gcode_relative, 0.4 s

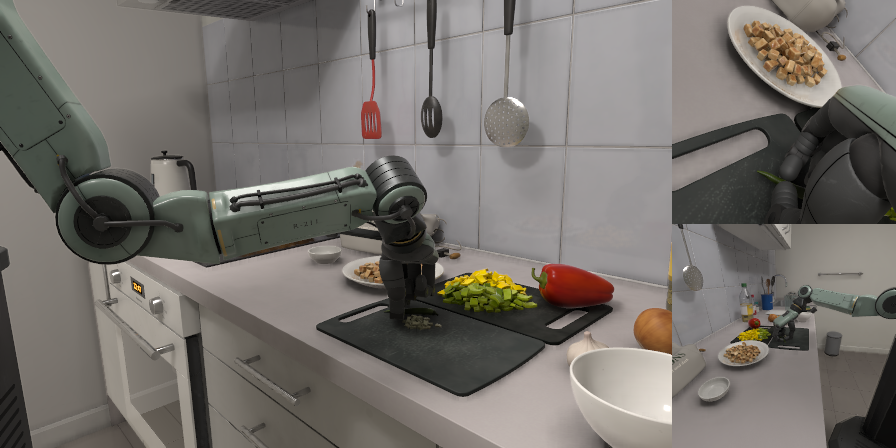R 203 -576 915, 3 -1 -100, 85 -53 3, 0, tips 22 45 128, 25 67 130, 8 53 85, -14 49 75. Camera -528 -320 1228, 96 -20 -20, -21 -98 -4

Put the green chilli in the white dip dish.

G91 G1 X5.1 Y0.3 Z39.2 A-2.0 B-1.6 C-1.7 S0.0
M100 (middle) 0.1 0.1 -4.0
M100 (ring) 0.0 1.0 -2.9
